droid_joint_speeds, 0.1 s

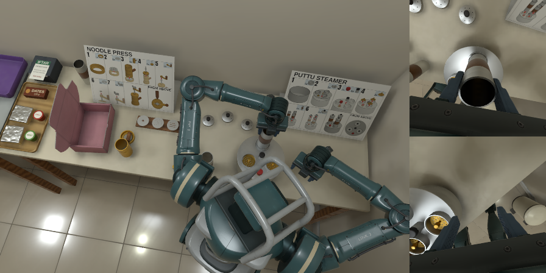R joints 112 35 -106 121 -76 78 -94, 361 -104 180, 0 0 -100, -8 -100 0, 72. L joints 114 33 -100 107 -69 86 -82, 407 96 245, -1 -2 -100, 43 -90 1, 53. Torso joints 396. Base. Camera -135 27 1395, 31 22 -93, 57 -82 0

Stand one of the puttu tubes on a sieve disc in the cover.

[0.00, 0.00, 0.00, 0.00, 0.00, 0.00, 0.00, 0.35, -0.05, 0.00, -0.02, 0.03, -0.05, -0.04, 0.02, 0.60, 0.000, 0.000, 0.000, 0.00]
